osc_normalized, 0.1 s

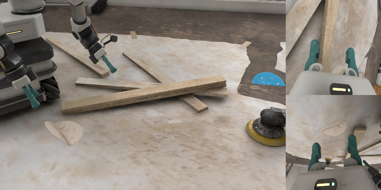R 349 63 152, 24 26 -93, -95 25 -17, 72. L 314 386 146, 64 30 -70, 75 -45 49, 72. Camera 1142 -80 655, -67 50 -56, 59 81 1

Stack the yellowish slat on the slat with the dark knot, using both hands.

[0.000, 0.000, 0.000, 0.000, 0.000, 0.000, -1.00, -0.004, -0.001, 0.011, 0.000, 0.000, 0.000, -1.00]
